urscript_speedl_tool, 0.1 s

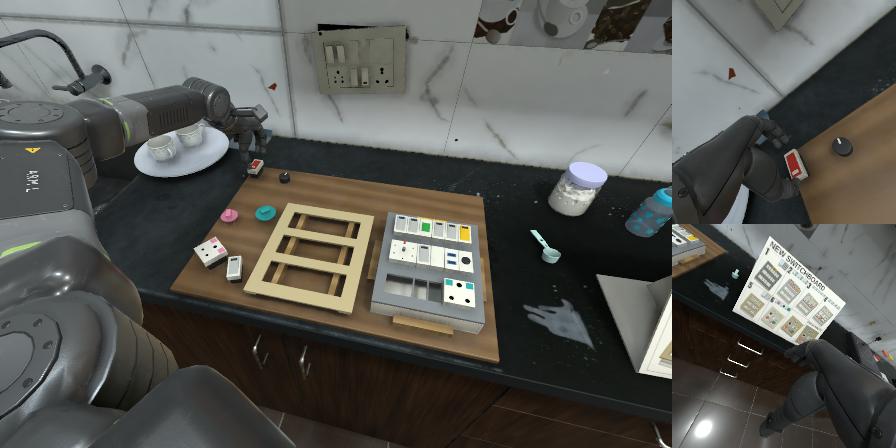R 552 316 -128, 0 100 0, 41 0 91, 96, tips 15 -12 123, 21 106 124, 4 106 125, -13 107 122, -28 104 102. L -218 476 711, -1 100 0, -25 -1 -97, 56, tips 15 -11 124, 23 -82 125, 7 -82 125, -10 -41 66, -21 -39 60. Base. Head 38 44. Camera 541, -1 72 70, 100 2 0

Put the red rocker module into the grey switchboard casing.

speedl(in_tool([0.000, 0.000, 0.000, 0.00, 0.00, 0.00]), a=5) # right
rq_move(0) # right
set_thumb([0.000, 0.000, 0.000]) # right
set_index([0.000, 0.000, 0.000]) # right
set_middle([0.000, 0.000, 0.000]) # right
set_ring([0.000, 0.000, 0.000]) # right
set_little([0.000, 0.000, 0.000]) # right
speedl(in_tool([-0.004, 0.011, 0.010, 0.00, 0.00, -0.04]), a=5) # left
rq_move(96) # left
set_thumb([0.000, 0.000, 0.000]) # left
set_index([0.000, 0.000, 0.000]) # left
set_middle([0.000, 0.000, 0.000]) # left
set_ring([0.000, 0.000, 0.000]) # left
set_little([0.000, 0.000, 0.000]) # left
set_base([0.000, 0.000, 0.00])
set_head([0.00, 0.00])
